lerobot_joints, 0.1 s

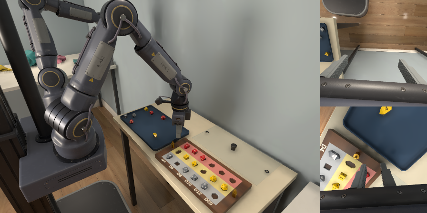R joints -23 39 -40 105 6 40 30, 451 -260 849, 0 0 -100, 68 73 0, 30. L joints -12 2 -20 103 -20 73 -3, 371 329 1039, 0 0 -100, 0 100 0, 110. Torso joints 486. Base. Camera 32 -793 1363, 46 74 -49, 84 -53 -2
{"right_j1.pos": -23.2, "right_j2.pos": 38.9, "right_j3.pos": -39.7, "right_j4.pos": 105.3, "right_j5.pos": 6.0, "right_j6.pos": 39.5, "right_j7.pos": 29.6, "right_grip.pos": 27, "left_j1.pos": -11.9, "left_j2.pos": 2.0, "left_j3.pos": -20.3, "left_j4.pos": 103.3, "left_j5.pos": -20.2, "left_j6.pos": 72.8, "left_j7.pos": -2.7, "left_grip.pos": 100, "t1.pos": 485.5, "forward.pos": 0.0, "left.pos": 0.0, "turn_left.pos": 0.0}

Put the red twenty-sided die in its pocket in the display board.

{"right_j1.pos": -29.1, "right_j2.pos": 41.4, "right_j3.pos": -38.6, "right_j4.pos": 105.1, "right_j5.pos": 6.7, "right_j6.pos": 39.8, "right_j7.pos": 34.8, "right_grip.pos": 27, "left_j1.pos": -11.9, "left_j2.pos": 2.0, "left_j3.pos": -20.3, "left_j4.pos": 103.3, "left_j5.pos": -20.1, "left_j6.pos": 72.8, "left_j7.pos": -2.7, "left_grip.pos": 100, "t1.pos": 485.5, "forward.pos": 0.0, "left.pos": 0.1, "turn_left.pos": 0.0}
